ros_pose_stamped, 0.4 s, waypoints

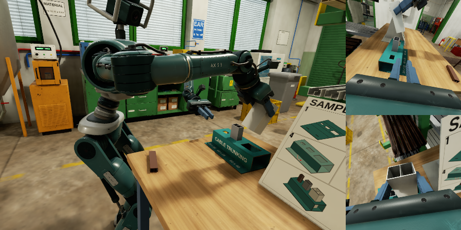R 589 -262 203, 61 33 -72, 40 -91 -8, 59. L 441 -86 107, 42 -88 -23, -90 -43 0, 16. Base. Camera 307 -878 371, -3 95 -32, 100 5 4
right_pose: {position: {x: 0.5894, y: -0.2621, z: 0.2027}, orientation: {x: -0.910, y: -0.176, z: -0.356, w: 0.115}}
right_gripper: {position: 0.0593}
left_pose: {position: {x: 0.4408, y: -0.0856, z: 0.1073}, orientation: {x: 0.665, y: -0.417, z: 0.523, w: 0.332}}
left_gripper: {position: 0.0159}
base: {forward: 0.0000, left: 0.0000, turn_left: 0.000}

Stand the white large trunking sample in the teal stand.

right_pose: {position: {x: 0.5813, y: -0.2777, z: 0.1457}, orientation: {x: -0.850, y: -0.156, z: -0.478, w: 0.155}}
right_gripper: {position: 0.0496}
left_pose: {position: {x: 0.4410, y: -0.0857, z: 0.1070}, orientation: {x: 0.665, y: -0.416, z: 0.523, w: 0.332}}
base: {forward: -0.0002, left: -0.0001, turn_left: 0.000}
